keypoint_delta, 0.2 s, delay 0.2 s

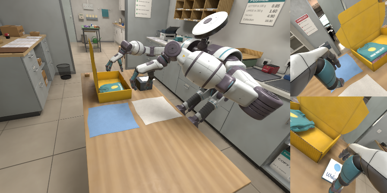R -250 480 1241, -2 100 -1, -88 -2 -48, 112, tips 21 -8 154, 30 124 155, 6 124 155. L 0 347 687, -16 99 3, 95 14 26, 43, tips 21 -26 153, 30 -90 155, 5 -90 155. Base. Camera 525, 4 52 86, 100 -7 0

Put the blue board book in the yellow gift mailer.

R500503499496501499504501503t500500500i500500500m500500500 L500500500504501501496499499t500499500i500499500m500501500 B500500500
